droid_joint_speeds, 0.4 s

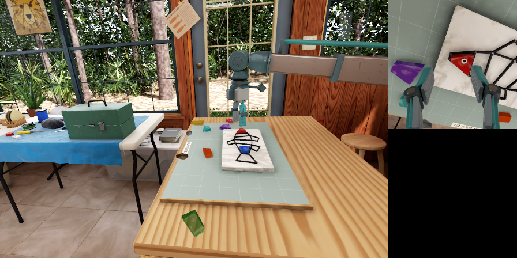R joints 24 97 148 169 0 -97 144, 755 -312 74, 0 0 -100, -21 98 0, 52. Torso joints 603. Base. Camera 944 466 346, -1 -93 -36, -100 3 -6

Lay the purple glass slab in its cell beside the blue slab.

[0.08, -0.01, 0.046, 0.044, 0.00, 0.01, -1.79, 0.35, 0.000, 0.000, 0.000, 0.000]
